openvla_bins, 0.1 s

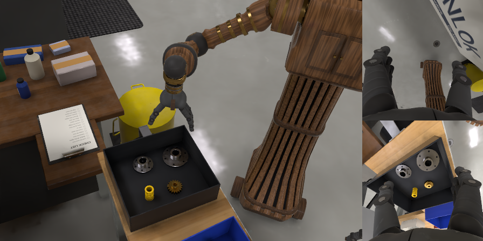R -35 7 1274, -7 77 64, 100 6 4, 126, tips 0 -75 145, 23 74 147, 0 74 147, -23 74 147. L 580 378 1043, -5 68 73, -94 -29 20, 126, tips 0 76 145, 23 -74 147, 0 -74 147, -23 -74 147. Camera 1125, 5 -68 -73

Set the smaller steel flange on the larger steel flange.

130 131 127 128 128 127 255 128 128 128 128 128 128 128 128 128 128 128 128 128 128 128 128 128 128 255 128 128 128 128 128 128 128 128 128 128 128 128
